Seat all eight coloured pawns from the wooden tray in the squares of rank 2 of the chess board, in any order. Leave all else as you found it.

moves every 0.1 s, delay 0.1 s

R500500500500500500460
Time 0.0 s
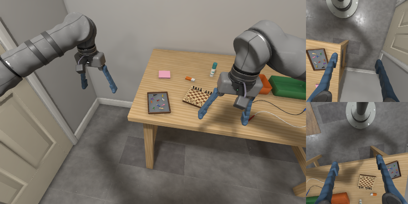C545 R562602331500600500402500520124e630548284 L447611382500600500402500520124e392563320

R499501506500504501460 L503501501
R497504516500511503460 L507502503501500500500
R493507531500517505500 L513503505
R491511543500520505460 L518505508501500499500
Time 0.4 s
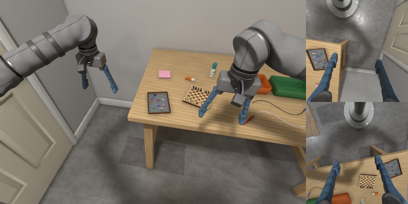C545 R562602334498600500404498527103e630548284 L448612382500600500402500520124e393563321

R489513552500521505460 L521505509501500499500
R489514555500521505460 L522506510
R490511545499531507460e479520516 L523506510502501499500
R494506528497546508476e490526506 L524506510
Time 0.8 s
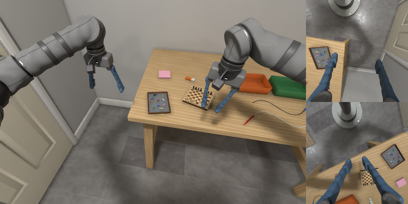C545 R558607351492600500413493549029e622553291 L455614385501600501402501520124e398564324

R497503511494560509500 L524506510
R499501503492566510500 L524506509502500500500
R499500501490568510500 L523506510502500500500
R499500500488568511500e503532491 L523506510
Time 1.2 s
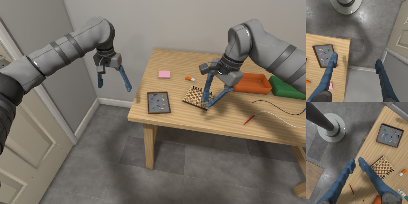C545 R557608356482598501463492593011e620561292 L463616388501600503402501521124e404566327

R499500500485568511500e501533491 L523506510502500499500
R499500500483568512500e498534491 L523507510
R498500500481567512500e497532492 L523507510502500499500
R498500500479566512500e495531492 L523507510
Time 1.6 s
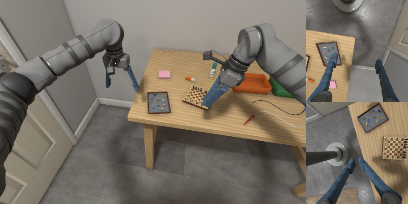C545 R557607356471596504540509591011e621572289 L470618392502600505402501521124e410567330

R499500500477565512500e493530493 L523506510502500499500
R499500500475565512500e496525493 L524506509
R499500500473564512500e496522493 L523506509502501499500
R498500500471563512500e498518492 L523507509
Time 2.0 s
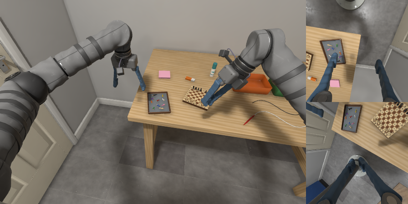C545 R556607356460592505587536533011e619582286 L478620395503600506402502521124e417569332

R498500500470562513500e496519493 L523507510502500500500
R499499500468561513500e498517492 L523507510502500500500
R499499500467560513500e495519492 L523507510
R499499501465560513500e495518493 L524507510502501499500
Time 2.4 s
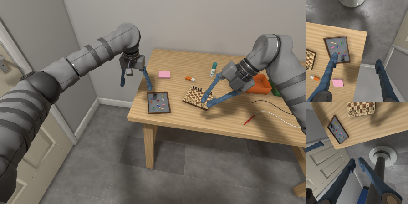C545 R556607356450586506576547455011e618588284 L486622398503600507402501521124e425570334

R498500500463558514500e493519493 L523507510502500499500
R499500500461557514500e494517493 L523508510502500499500
R499500500459556514500e493517494 L523508509
R499499500458555514500e493516494 L523508510502500499500
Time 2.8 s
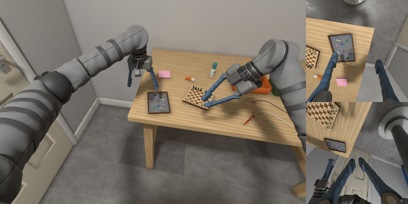C545 R555607356441580507519523405011e616594281 L494625401504600509402502522124e433571336

R499499500456554514500e492516494 L523508509
R499499500455552515500e492516494 L523508510
R497502512460544514500e488509502 L523508509502500500500
R493506530470532511500 L522508510
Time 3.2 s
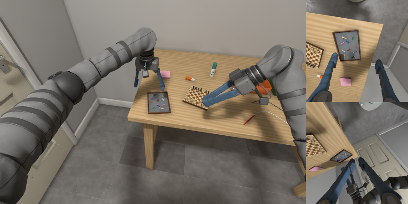C545 R555607356433574508465479409011e614600279 L501627404505599510402503522124e442572336

R490511546479522509500 L522509510502501499500
R488513554484516507500 L522510510502501499500
R489513556486514507500 L522511509
R489513557486514506500e469469536 L522512508502500499500
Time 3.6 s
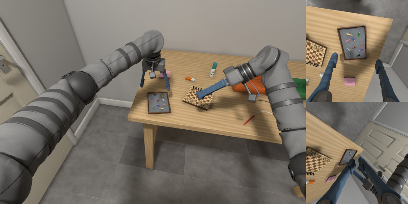C545 R553609368427568508445448435011e606598286 L508630407505599511403503522124e451571336

R490512552486514506500 L518513508502500499500
R491510544486514506500 L513512506
R494506530489512505500 L508509504502500500500
R497503517
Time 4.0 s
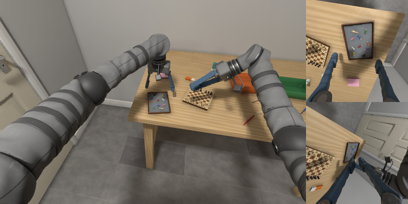C545 R549614387422562508441432457011e595587298 L515635410506599513403503522124e459571335

hold
hold
R500500501
hold
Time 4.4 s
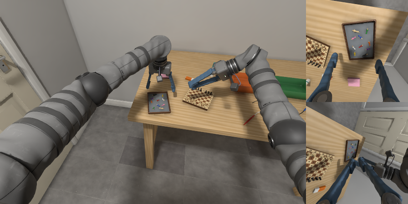C545 R548614390421561510440429462011e592583301 L516636410506599514403503522124e460572335

R500500500500500500500 L499501499500502500460
L497503494501508501460
L495506487501514502460
L492510479501518503500
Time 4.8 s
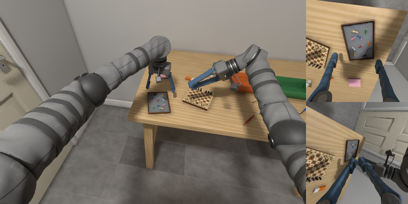C545 R549614390422561510440429462011e592584301 L516636410506599514403502525124e459572335

L492512476501523505460
L493510481501537509460
L496505490501552514460
L498502497500563518460
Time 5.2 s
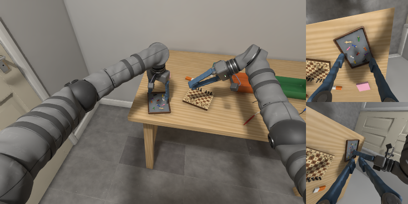C545 R549614390421561510440429462011e592584301 L513639403504599515413496550084e450578335

L499500500499566520460
L499500500498567520469
L499500500496567520500
L499499500494567521500
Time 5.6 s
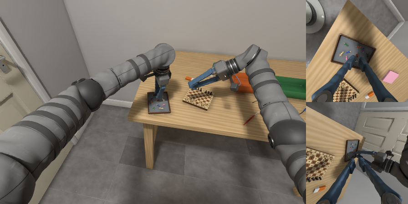C545 R548614390422561510440429462011e592584301 L512640402493599515482484597013e455577334

L498501499493564520500
L496508491494551515500
L493515484495536510500
L493520483496525506500
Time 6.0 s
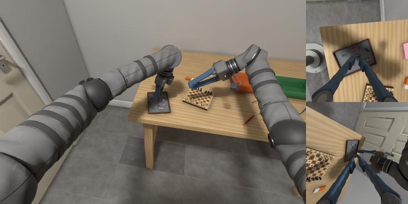C545 R548614390422561510440429462011e592584301 L511641401484597517551494586013e461576334

L495518488496520504500
L498513494497513503500
hold
hold
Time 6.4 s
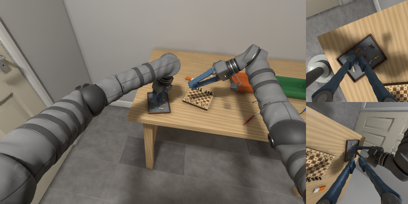C545 R548614390421561510440429462011e592584301 L510647397482597517568500573013e457580333

hold
L500501500
L501504500500501499500
L502509500500503499500
L502511500
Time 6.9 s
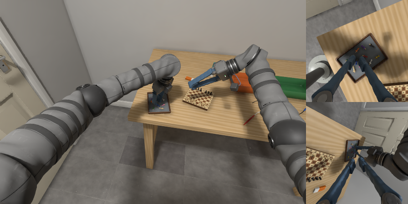C545 R549614390422561510440429462011e592584301 L510647397482597517569500572013e457581333

L501512500
L500509500
L500507500
L500506501
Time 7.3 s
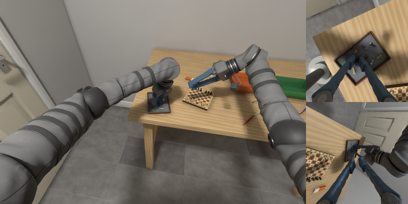C545 R548614390422561510440429462011e592584301 L510651397483597517571500571013e457582332

L500506501
hold
L500504500
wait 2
L499504500500500501496
hold
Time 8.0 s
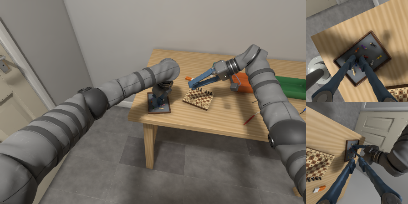C545 R549614390422561510440429462011e592584301 L510652397483597517571500571013e458583332

L500504500500500500496
L500504500500500500500
L500503500500500500497
hold
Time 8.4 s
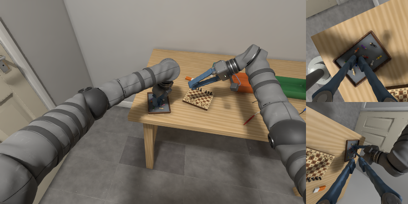C545 R548614390422561510440429462011e592584301 L510652397483597517571500571008e458583332

hold
hold
R499501500 L500495499e497495502
R497503499 L500479499
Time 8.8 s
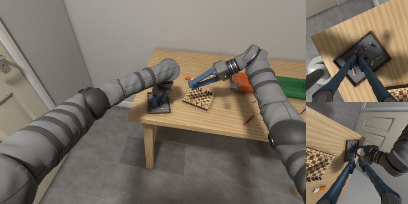C545 R549614390422561510440429462011e592584301 L510652397483597517571500571006e458583332

R495506497 L502470497502500496500
R492509495 L506471493504499489500
R491512494 L511482484505498483500
R490513493 L517489475506497479500
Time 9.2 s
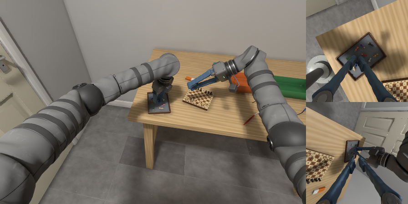C545 R547615389422561510440429462011e592586300 L511646397485597518571498571006e453580334

R490512493 L518492474505486477500
R490512493 L513495482503467476500
R490512494 L506498493498449474500
R490513493 L503500499494440473500
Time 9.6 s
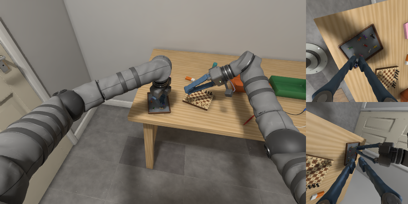C545 R544620387422561510440429462011e591591298 L516641389508596526555474579006e438585331

R490512493 L502500500492437472500
R489512493 L501499501490436472500
R489511494 L506499494491447472500
R489512494 L513497484495467473500
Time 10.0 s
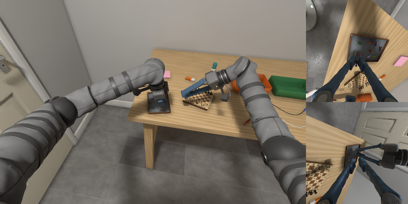C545 R540624385422561510440429462011e590595295 L517641388519594528481476595006e433590329

R490512494 L521497472500485475500
R490513493 L526496467503495476500
R491512493 L527496470503498477500
R492509495 L525497477503499477500
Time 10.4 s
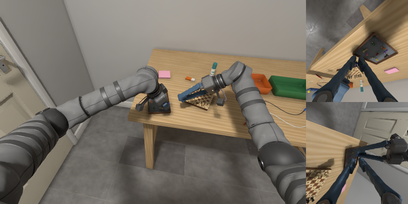C545 R537628383422561510440429462011e589599293 L522640383535588532449489586006e425598323

R494507496 L520497486503500480500
hold
hold
hold
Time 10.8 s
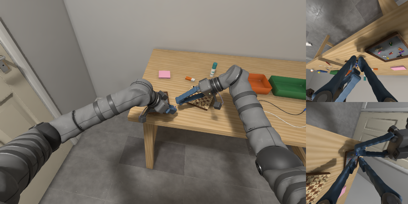C545 R534631381422561510440429462011e588602292 L530639375556575536447499585006e419605315

hold
R494507497498499500500 L500500499
R488513494497498501500
R487514493
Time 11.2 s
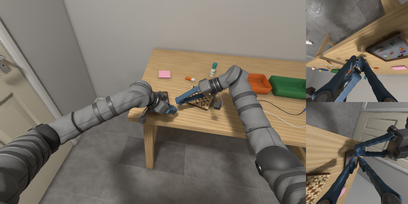C545 R534631381422561510440429462011e588602292 L530639375557574536447500585006e419606315

R491511494
R496506496 L500500500
R498503498
hold
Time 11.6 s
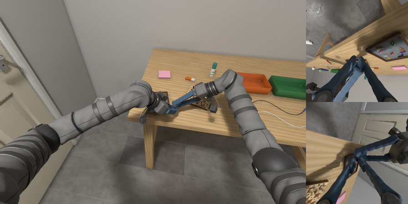C545 R531635379421561507442428463011e586604291 L530639375557574536447500585006e419606315

hold
R500500500500500500495
hold
hold
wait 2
